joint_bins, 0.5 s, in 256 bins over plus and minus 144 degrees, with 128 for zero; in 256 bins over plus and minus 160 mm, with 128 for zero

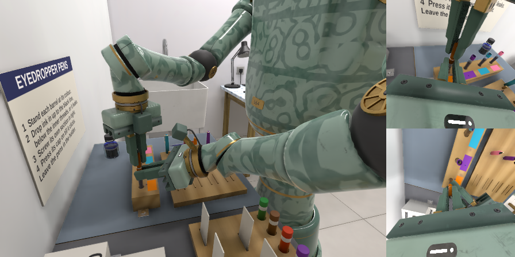R joints 49 -16 -44 59 68 -128 152, 470 65 120, 0 -1 -100, -86 -52 0, 9. L joints 54 35 -109 102 -23 -63 -52, 464 68 83, 85 -41 -33, -44 -90 1, 11. Torso joints 451. Base. Camera 451 496 367, -23 -89 -39, -97 25 0

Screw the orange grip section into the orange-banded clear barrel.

130 130 123 128 133 130 96 56 128 128 128 128 128 128 128 1 128 128 128 128
